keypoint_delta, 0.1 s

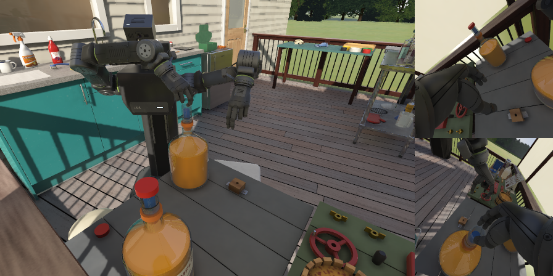R -74 282 720, 18 97 19, 73 0 -69, 22, tips 12 19 105, 21 53 106, 5 54 105, -8 34 53, -18 33 48. L 88 322 648, -2 100 3, 32 -2 95, 52, tips 13 -7 105, 20 -71 106, 6 -71 105, -8 -34 55, -18 -33 50. Base. Camera 637, 0 51 86, 100 -1 0

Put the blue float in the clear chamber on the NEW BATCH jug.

R500500500488500511512500489t500493500i499511499m500512500r500500502l500500501 L500500500501500504498500495t500500500i500500500m500500500r500500500l500500499
